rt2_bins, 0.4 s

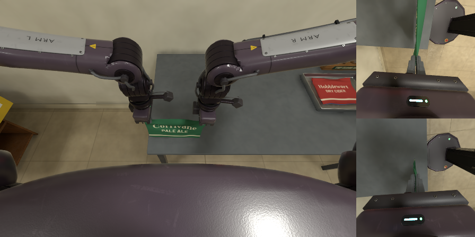R 373 -93 228, -1 0 -100, -100 3 1, 2. L 381 116 227, 0 0 -100, -100 3 0, 2. Base. Head 0 62. Camera 120 0 729, 47 0 -88, 0 -100 0

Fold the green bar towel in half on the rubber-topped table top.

0 129 121 119 126 127 128 254 129 121 119 128 128 128 254 128 128 128 128 128
